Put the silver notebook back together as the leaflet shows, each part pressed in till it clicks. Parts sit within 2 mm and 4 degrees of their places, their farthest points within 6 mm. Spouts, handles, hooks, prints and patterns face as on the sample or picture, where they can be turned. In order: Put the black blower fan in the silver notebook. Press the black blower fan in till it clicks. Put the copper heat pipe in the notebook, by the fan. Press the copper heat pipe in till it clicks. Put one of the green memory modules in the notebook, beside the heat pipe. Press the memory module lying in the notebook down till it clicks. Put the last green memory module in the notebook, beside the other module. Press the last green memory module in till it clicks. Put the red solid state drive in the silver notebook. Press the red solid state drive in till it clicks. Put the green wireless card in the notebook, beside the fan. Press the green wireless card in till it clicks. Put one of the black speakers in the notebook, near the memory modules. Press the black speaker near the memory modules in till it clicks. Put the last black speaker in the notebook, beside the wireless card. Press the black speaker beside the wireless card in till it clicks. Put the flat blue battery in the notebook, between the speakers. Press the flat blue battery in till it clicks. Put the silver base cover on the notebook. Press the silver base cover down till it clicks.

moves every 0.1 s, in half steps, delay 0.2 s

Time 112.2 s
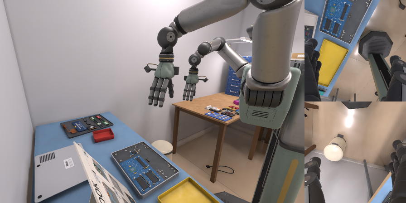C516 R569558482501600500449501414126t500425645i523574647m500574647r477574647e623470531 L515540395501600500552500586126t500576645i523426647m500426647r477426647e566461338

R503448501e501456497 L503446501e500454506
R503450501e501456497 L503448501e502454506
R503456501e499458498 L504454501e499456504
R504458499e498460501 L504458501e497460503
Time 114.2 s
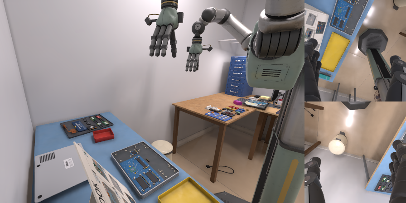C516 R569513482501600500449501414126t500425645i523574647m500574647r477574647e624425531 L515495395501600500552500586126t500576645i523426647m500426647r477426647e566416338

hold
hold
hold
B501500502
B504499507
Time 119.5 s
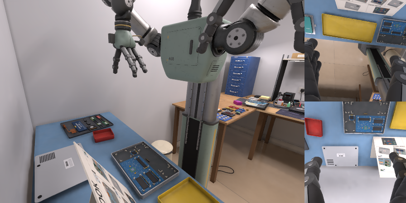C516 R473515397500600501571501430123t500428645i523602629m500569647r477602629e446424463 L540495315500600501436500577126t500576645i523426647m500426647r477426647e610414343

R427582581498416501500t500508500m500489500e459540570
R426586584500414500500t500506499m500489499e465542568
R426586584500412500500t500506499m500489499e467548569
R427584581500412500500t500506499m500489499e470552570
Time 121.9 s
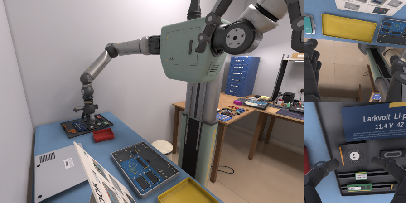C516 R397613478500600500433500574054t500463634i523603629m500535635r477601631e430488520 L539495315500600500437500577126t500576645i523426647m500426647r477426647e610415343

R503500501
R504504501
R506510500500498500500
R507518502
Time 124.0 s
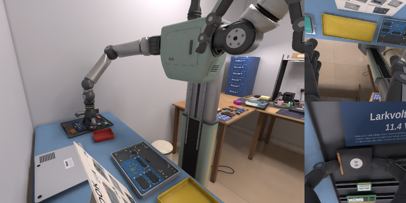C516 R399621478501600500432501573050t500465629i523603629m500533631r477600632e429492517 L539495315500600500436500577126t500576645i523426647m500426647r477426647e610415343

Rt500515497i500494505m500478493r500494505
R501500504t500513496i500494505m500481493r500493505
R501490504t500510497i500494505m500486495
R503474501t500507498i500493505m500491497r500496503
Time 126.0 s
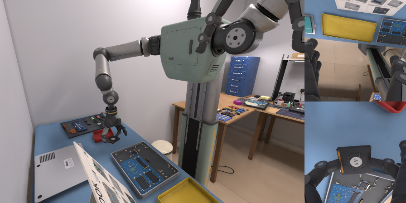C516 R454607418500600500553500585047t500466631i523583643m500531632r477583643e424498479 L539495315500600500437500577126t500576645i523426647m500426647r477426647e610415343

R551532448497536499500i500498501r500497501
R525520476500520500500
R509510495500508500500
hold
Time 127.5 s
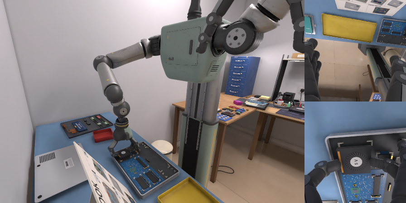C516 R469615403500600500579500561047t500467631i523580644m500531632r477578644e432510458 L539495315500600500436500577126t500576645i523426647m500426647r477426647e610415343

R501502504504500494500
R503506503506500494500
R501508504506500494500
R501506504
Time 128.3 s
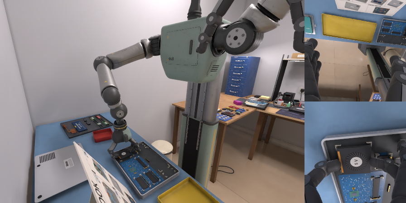C516 R469617404506600505579493561047t500467631i523581644m500531632r477579644e433511457 L539495315500600500436500577126t500576645i523426647m500426647r477426647e610415343

Rt500504499m500494499
Rt500500501m500500501r500499500
Rt500499501m500501501r500499500
R499496504t500499501m500501502
R499490504t500498502m500502503
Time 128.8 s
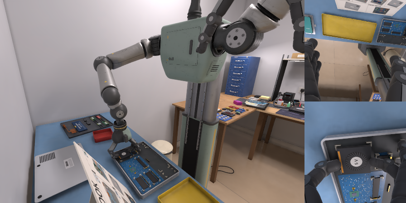C516 R470617404506600505579492561047t500467631i523581644m500531632r477579644e433511457 L539495315500600500437500577126t500576645i523426647m500426647r477426647e610415343

R501484502t500498503i500502499m500502503r500502499
R501482502t500497502i500511494m500502502r500512494
R501488502i500514492m500502500r500514492
Ri500513492m500502500r500518489
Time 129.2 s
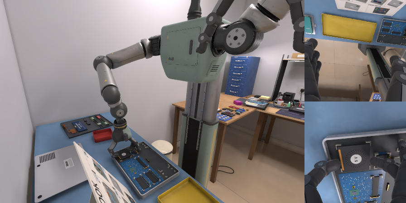C516 R469615404505600505579493561051t500465633i523580644m500533635r477578644e432510457 L539495315500600501436500577126t500576645i523426647m500426647r477426647e610415343

Ri500508494r500513491
Ri500505496r500510493
Rt500502497i500508493m500499497r500506495
R501500504t500505495m500495495
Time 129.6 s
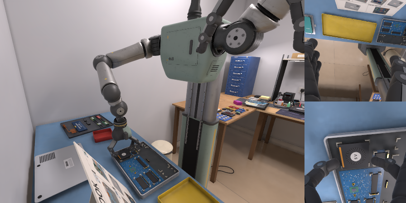C516 R469614404505600504579493561055t500463634i523595636m500535636r477596634e432509457 L539495315500600500436500577126t500576645i523426647m500426647r477426647e610415343

R501502504498500501500
R504504505m500495497
R504504505499500503500m500496499
R504504505t500501499m500495499
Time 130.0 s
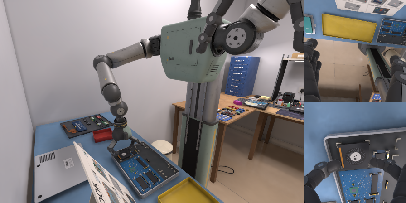C516 R469614404505600504579494561047t500467631i523599632m500532632r477602629e432510457 L539495315500600500436500577126t500576645i523426647m500426647r477426647e610415343

R504504505497500503500t500502500m500495500
R504504505m500495500
R502504506t500505500m500495500
R499508504499500503500t500506500m500495500
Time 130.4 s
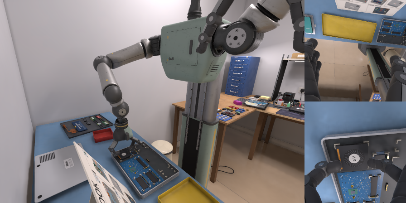C516 R470615404503600503579496561041t500468628i523600631m500527630r477602629e432511458 L539495315500600500436500577126t500576645i523426647m500426647r477426647e610415343

R501514504m500495500
R501520504498500501500t500504500m500495500
R501524502t500503500m500495500
R502530506t500503501e506510494
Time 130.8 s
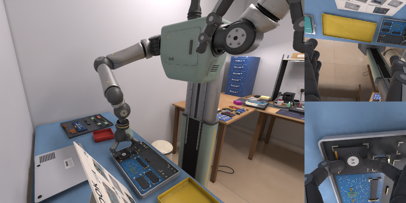C516 R471617405502600502579497561030t500473629i523600631m500521630r477602629e433512458 L539495315500600500436500577126t500576645i523426647m500426647r477426647e610415343

R502534506
R502532506
R505532507t500503503m500498503
hold
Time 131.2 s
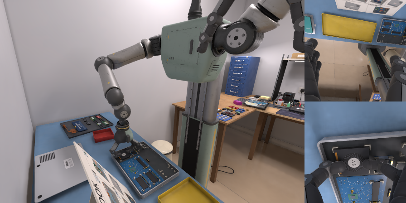C516 R470619404501600500579499561026t500475626i523600631m500519628r477602629e433512458 L540495315500600500437500577126t500576645i523426647m500426647r477426647e610415343

hold
R505524507t500504504m500498504
R505516507t500508504
R505494509t500502502i500502498m500496501r500499501
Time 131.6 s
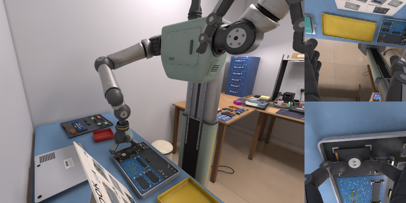C516 R470619404501600500579499561027t500476625i523600631m500520627r477602629e433512458 L540495315500600500437500577126t500576645i523426647m500426647r477426647e610415343

R501470510t500511497i500499501m500482492r500496503
R484446514t500518490i500496503m500471480r500494505
R463438526t500521488i500494505m500471479r500494505
R428456547500498500500t500494504i500504496m500509509r500503498
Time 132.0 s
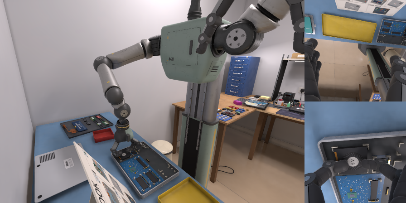C516 R470616405502600501579498561017t500480627i523600632m500515628r477601630e432510458 L539495314500600501436500577126t500576645i523426647m500426647r477426647e610415343

R397478562t500495505i500506495r500505496
R378492569500496500500t500496504i500504496m500511509
R370496571t500499502i500504496
R371498573500498500500i500502498e492470579
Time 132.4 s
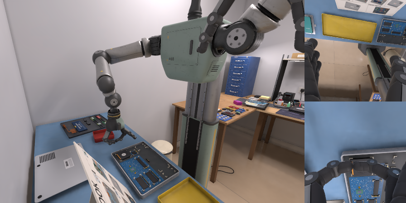C516 R455607414502600501578498562004t500485627i523599633m500507627r477601631e426502472 L540495315500600501436500577126t500576645i523426647m500426647r477426647e611415343

R374498575500496500500e496472567
R372498575e500476559
R374498575500498500500
R373498573501496502500
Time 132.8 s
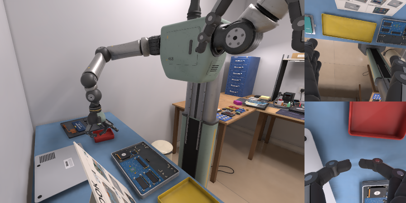C516 R426606430502600502577497564011t500484629i523602629m500513631r477602629e424496491 L539495315500600500436500577126t500576645i523426647m500426647r477426647e610415343

R373500573
R375500572501496502500
R375500572
R387506564501498502500
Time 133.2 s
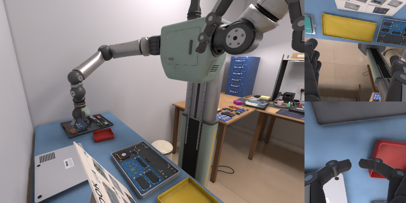C516 R398607445502600502575497566011t500484629i523603629m500514631r477602629e424493499 L539495315500600500436500577126t500576645i523426647m500426647r477426647e610415343

R401512556501498502500e494518443
R416518549501498502500e498526429
R428522543501498502500e504544416
R442526535e515560410
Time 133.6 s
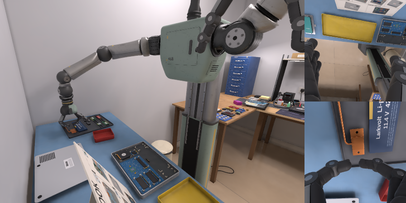C516 R373609460503600502574497567011t500484629i523603629m500514631r477602629e424495493 L539495315500600500436500577126t500576645i523426647m500426647r477426647e610415343

R461518520501498502500
R480508509
R495502504
hold
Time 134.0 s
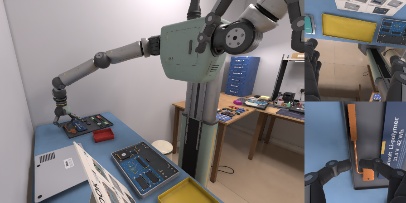C516 R360614467503600502573496568011t500484629i523603629m500514631r477602629e427506475 L539495315500600500437500577126t500576645i523426647m500426647r477426647e611415343

hold
hold
hold
hold
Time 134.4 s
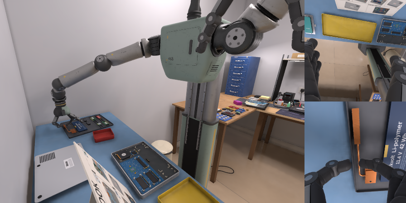C516 R359615467503600502573497568011t500484629i523603629m500514631r477602629e428509473 L539495315500600500436500577126t500576645i523426647m500426647r477426647e611415343

R507498502
R509496501
hold
hold
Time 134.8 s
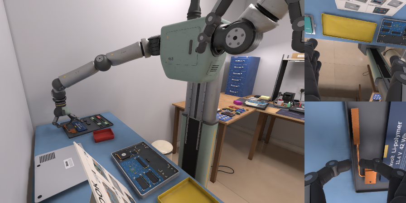C516 R359615467503600502573496568011t500484629i523603629m500514631r477602629e428508474 L539495315500600500436500577126t500576645i523426647m500426647r477426647e611415343

hold
R505502502
R508506504
R508512506
R506514506501502502500
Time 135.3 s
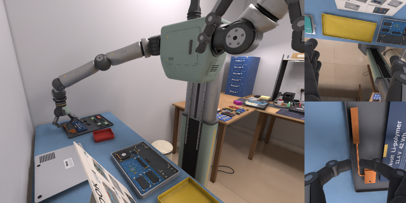C516 R359615467503600502573497568011t500484629i523603629m500514631r477602629e427508474 L539495315500600500436500577126t500576645i523426647m500426647r477426647e611415343

R506514504
R505512502
R505508502
R504502501
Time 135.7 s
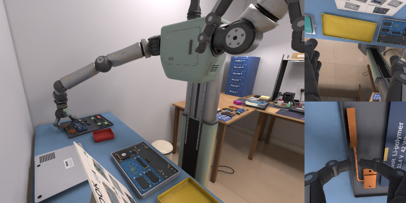C516 R360618468502600503574497568011t500484629i523603629m500514631r477602629e428510474 L539495315500600500436500577126t500576645i523426647m500426647r477426647e611415343

hold
R504498501
hold
hold
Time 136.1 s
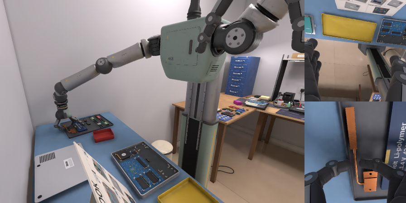C516 R360620468502600503574497567011t500484629i523603629m500514631r477602629e429513473 L539495315500600500436500577126t500576645i523426647m500426647r477426647e611415343

Rt500502500m500498500
Rt500505500m500495500
Rt500505500
Rt500505500m500495500
Rt500504500m500495500
Rt500504500m500495500
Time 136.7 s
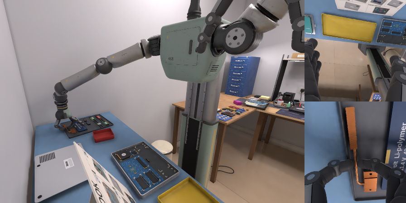C516 R360620468502600503574497568004t500488629i523603629m500510631r477602629e429513473 L539495315500600500436500577126t500576645i523426647m500426647r477426647e611415343

Rt500501500m500499500
R505494502t500501498i500499501m500496497r500499501
R505490502t500502498i500495504m500495496r500495504e499498498
R503476503t500503498i500494505m500494497r500494505e493484505
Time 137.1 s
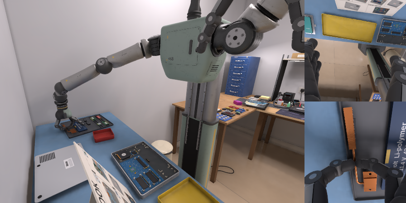C516 R360620468502600503574497568000t500490629i523603629m500507631r477602629e429513473 L539495315500600500436500577126t500576645i523426647m500426647r477426647e611415343

R507462502i500494505m500494497r500494505
R519454493t500504498i500494505m500493496r500494505
R536452481499502498500i500494505m500492495r500494505
R564458460t500505497i500493505r500493505
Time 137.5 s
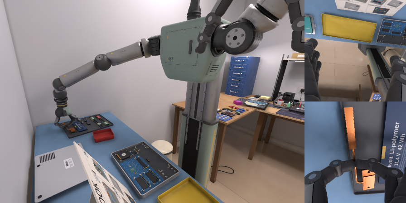C516 R360615468502600503574497568000t500490629i523597634m500506631r477597634e427508476 L539495315500600500437500577126t500576645i523426647m500426647r477426647e611415343

R592470437501502497500i500495503m500491495r500494504e495468563
R609482419501502497500t500506497m500490494
R617492412501502497500t500506496i500496502r500495503
R618500414501502496500i500493504r500495503
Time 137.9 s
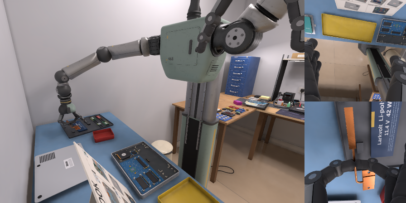C516 R375607458502600503575496567000t500490629i523589639m500506631r477589639e424496493 L539495315500600500436500577126t500576645i523426647m500426647r477426647e611415343

R620500415501502496500
R619500415501502497500t500507496i500493503r500496502
R619498415501502497500e498510452
R619500415501504497500i500496502m500489493r500497501e498504435
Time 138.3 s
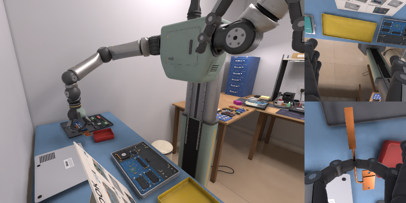C516 R401606438504600504576495565000t500490629i523583643m500506631r477585642e424496494 L539495315500600500436500577126t500576645i523426647m500426647r477426647e610415343

R619498415501504497500i500497501r500497501e502510427
R617498416r500497501e507516423
R615500417501502496500r500496502
R616498414
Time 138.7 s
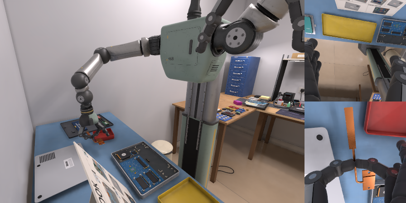C516 R426606420505600505577493563000t500491629i523578645m500506631r477581644e424498482 L539495315500600500436500577126t500576645i523426647m500426647r477426647e610414343

R615502419501502497500
R615512419501502497500
R612522420501502497500
R594530435
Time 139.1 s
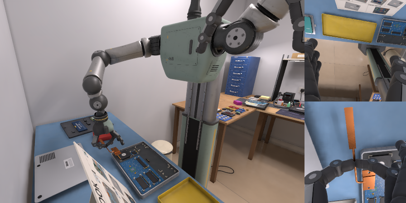C516 R451607401507600506578491562000t500490629i523577645m500506631r477578645e428503463 L539495315500600500437500577126t500576645i523426647m500426647r477426647e610415343

R570532452500502500500
R539526473
R516514492
R503504501
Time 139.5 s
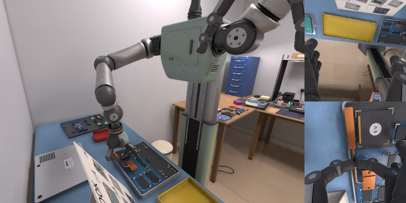C516 R470614387507599507579490561000t500490629i523577645m500506631r477577645e438511445 L540495314500600501436500577126t500576645i523426647m500426647r477426647e610415343

hold
hold
R501498502
hold
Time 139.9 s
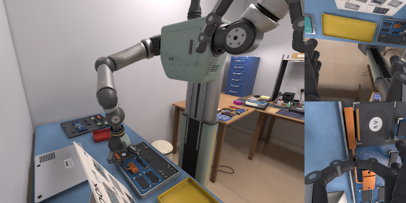C516 R471615387507600506579490561000t500490629i523577645m500506631r477577645e440512443 L539495315500600500437500577126t500576645i523426647m500426647r477426647e610414343

hold
R499498503
R497500503
hold
R499498504
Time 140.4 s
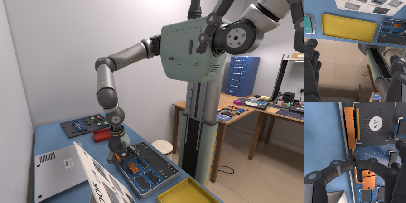C516 R471615387508600506579490561000t500490629i523577645m500506631r477577645e440512443 L539495315500600501436500577126t500576645i523426647m500426647r477426647e611415343

hold
hold
R499500504
hold
R498502507
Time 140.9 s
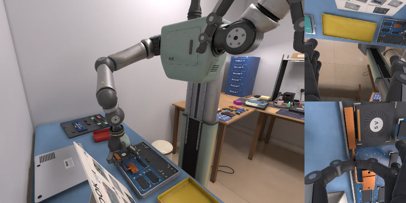C516 R471615387508600506579490561000t500490629i523577645m500506631r477577645e440512443 L539495315500600500436500577126t500576645i523426647m500426647r477426647e610415343

R498504507
R499506504
hold
R501500504
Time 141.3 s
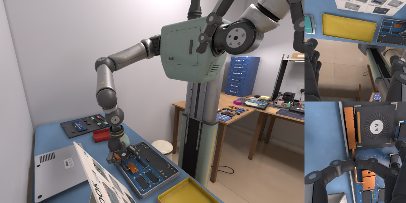C516 R470616388508600506579490561000t500490629i523577645m500506631r477577645e440513444 L539495315500600500436500577126t500576645i523426647m500426647r477426647e610415343

hold
R501500502500502500500
hold
hold
Rt500505497m500492495
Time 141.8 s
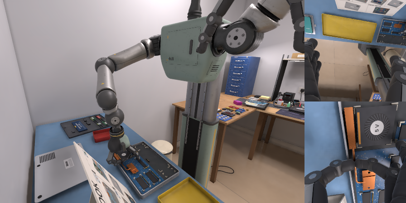C516 R470617388508599507579490561000t500490629i523578645m500506631r477577645e440513444 L539495315500600500436500577126t500576645i523426647m500426647r477426647e610415343

R499500504t500502499m500497499
Rt500499500m500501500
R501500502
R501500502t500498500
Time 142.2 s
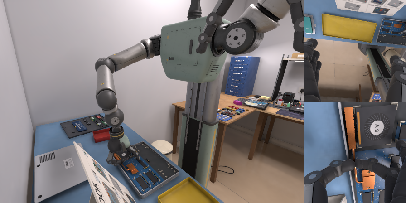C516 R470617388508599507579490560000t500490629i523578645m500506631r477577645e440513444 L539495315500600500436500577126t500576645i523426647m500426647r477426647e610415343

Rm500502500
R501494504t500496500i500503499m500504500r500503499
R501488502t500496500i500504498m500505500e497490497
R499482503t500497500i500506497m500505500r500505497e495486498
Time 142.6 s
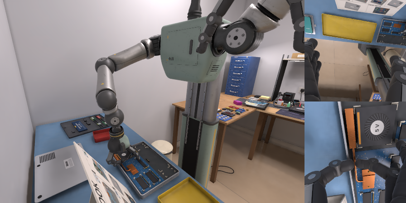C516 R470617388508599507579490560001t500489629i523578644m500508631r477577645e440513444 L539495315500600500436500577126t500576645i523426647m500426647r477426647e610415343

R501480502i500512493m500503500r500512493
R501486502i500513493r500517489
Ri500515490r500513491
Ri500512492r500512491
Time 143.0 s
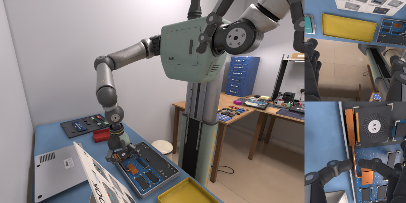C516 R470613388508599507579490560009t500486629i523587640m500513631r477586641e439511444 L539495315500600500436500577126t500576645i523426647m500426647r477426647e610415343

Ri500508493r500508494
R503500501t500502500i500505496m500498500r500507495
R520500495498500501500t500505500m500494500
R538502489495500504500
